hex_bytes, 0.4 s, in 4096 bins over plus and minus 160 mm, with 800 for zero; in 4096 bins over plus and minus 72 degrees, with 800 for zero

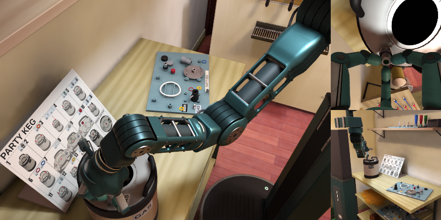R -125 648 312, 0 100 0, 99 0 16, 20, tips 0 -18 135, 17 10 136, -15 8 135. Base. Camera 1705, 0 73 68, 100 0 0

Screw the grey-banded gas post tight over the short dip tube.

854748807800800800E3D8007FD8018047FB7F7800800800802800801
